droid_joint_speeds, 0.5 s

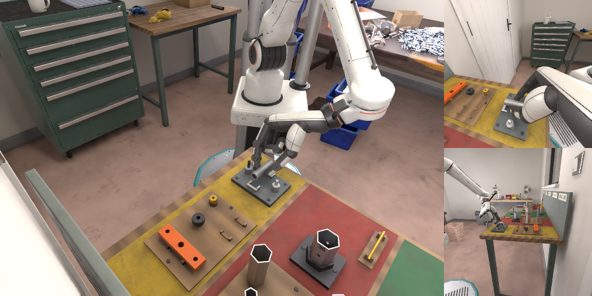R joints -29 20 111 -74 96 157, 560 29 57, 49 -34 -80, -56 -83 0, 4, tips 22 49 177, 22 85 178, 9 63 89, -15 61 80, -31 59 72. Torso joints 430. Base. Camera 1096 -1 556, -76 -12 -64, -17 99 2

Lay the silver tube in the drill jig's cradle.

[0.02, 0.15, -0.09, 0.03, 0.00, 0.08, 1.00, 0.000, 0.000, 0.000, 0.000, 0.000, 0.000, 0.000, 0.000, 0.000, 0.000, 0.000, 0.000, 0.000, 0.000, 0.000, 0.000, 0.000, 0.000, 0.000]
